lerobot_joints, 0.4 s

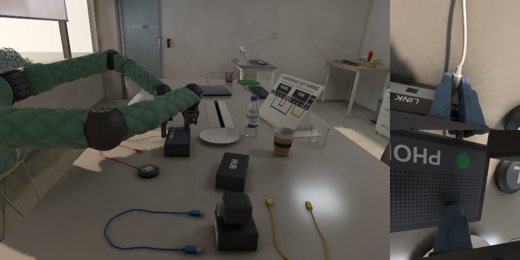R joints 89 1 -89 68 -74 72 -137, 824 311 75, -15 40 -90, -31 85 43, 0. L joints 106 58 -114 112 94 -77 51, 713 330 32, 0 0 -100, 1 100 0, 10. Torso joints 494. Base. Camera 858 -871 516, 1 93 -36, 100 0 1
{"right_j1.pos": 88.6, "right_j2.pos": 1.4, "right_j3.pos": -89.4, "right_j4.pos": 67.6, "right_j5.pos": -73.7, "right_j6.pos": 71.7, "right_j7.pos": -136.8, "right_grip.pos": 0, "left_j1.pos": 106.1, "left_j2.pos": 58.4, "left_j3.pos": -114.4, "left_j4.pos": 112.1, "left_j5.pos": 93.6, "left_j6.pos": -77.1, "left_j7.pos": 51.1, "left_grip.pos": 9, "t1.pos": 494.0, "forward.pos": 0.0, "left.pos": 0.0, "turn_left.pos": 0.0}

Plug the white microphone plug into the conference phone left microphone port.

{"right_j1.pos": 88.1, "right_j2.pos": 1.1, "right_j3.pos": -89.8, "right_j4.pos": 67.1, "right_j5.pos": -74.0, "right_j6.pos": 71.4, "right_j7.pos": -137.0, "right_grip.pos": 0, "left_j1.pos": 105.5, "left_j2.pos": 57.4, "left_j3.pos": -113.9, "left_j4.pos": 110.1, "left_j5.pos": 93.9, "left_j6.pos": -76.9, "left_j7.pos": 50.1, "left_grip.pos": 0, "t1.pos": 493.1, "forward.pos": 0.2, "left.pos": 0.2, "turn_left.pos": 0.0}
